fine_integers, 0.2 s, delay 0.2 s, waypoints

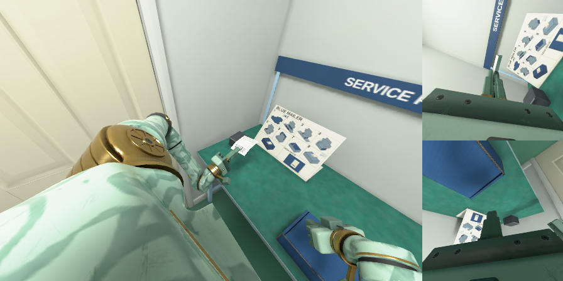R 430 41 217, 36 48 -80, -86 50 -8, 0. L 408 391 263, 94 8 34, 34 0 -94, 0. Base. Head 58 41. Camera 72 71 717, 39 64 -66, 85 -52 0
42969,4108,21740,-12858,21791,3282,0,40781,39110,26257,-9935,8855,-13019,12,0,0,0,10188,7228

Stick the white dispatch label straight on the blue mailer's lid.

43070,4170,21642,-12862,21798,3280,25,40785,39149,26163,-10003,8925,-13061,0,-29,-70,11,9529,7382
